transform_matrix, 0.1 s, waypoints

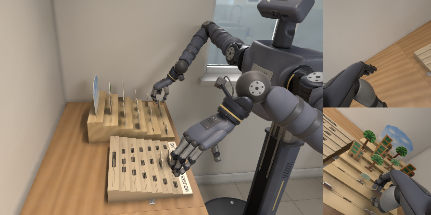R 398 -409 962, 2 -1 -100, 99 -16 2, 19, tips 15 30 124, 24 64 125, 6 64 125, -10 40 66, -21 39 60. L 557 352 1163, 0 0 -100, -100 0 0, 96, tips 15 12 123, 21 -106 124, 4 -106 125, -13 -107 122, -28 -104 102. Base. Camera 807 781 1549, -30 -84 -45, -95 31 6
right matrix: 0.161 0.987 0.017 0.398 0.987 -0.160 -0.010 -0.409 -0.007 0.019 -1.000 0.962; gripper: 0.019; thumb: 0.015 0.030 0.124; index: 0.024 0.064 0.125; middle: 0.006 0.064 0.125; ring: -0.010 0.040 0.066; little: -0.021 0.039 0.060
left matrix: 0.000 -1.000 -0.001 0.557 -1.000 0.000 -0.001 0.352 0.001 0.001 -1.000 1.163; gripper: 0.096; thumb: 0.015 0.012 0.123; index: 0.021 -0.106 0.124; middle: 0.004 -0.106 0.125; ring: -0.013 -0.107 0.122; little: -0.028 -0.104 0.102
base: 0.000 0.000 0.000

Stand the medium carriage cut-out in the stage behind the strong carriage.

right matrix: 0.165 0.984 0.069 0.370 0.986 -0.163 -0.028 -0.506 -0.016 0.072 -0.997 0.953; gripper: 0.018; thumb: 0.015 0.029 0.124; ring: -0.010 0.042 0.065
left matrix: 0.000 -1.000 -0.001 0.556 -1.000 0.000 0.000 0.352 0.000 0.001 -1.000 1.163
base: 0.000 0.000 -0.001
